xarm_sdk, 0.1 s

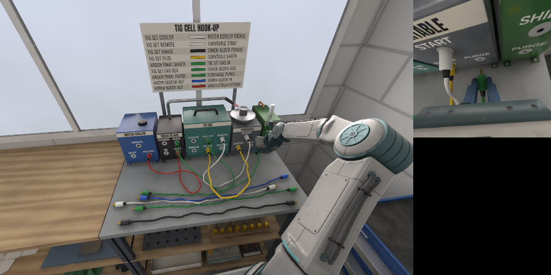R 631 -246 62, 51 16 -84, -5 -98 -22, 17. Base. Head -11 37. Camera 9 134 653, 79 -15 -60, -18 -98 0
arm.set_servo_cartesian([630.7, -245.6, 62.3, -165.7, -29.4, -10.2])
arm.set_gripper_position(133)
base.move(0.0, 0.0, 0.0)
head.move(-10.6, 36.7)

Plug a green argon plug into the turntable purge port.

arm.set_servo_cartesian([635.9, -244.6, 60.1, -165.7, -29.9, -10.2])
arm.set_gripper_position(1)
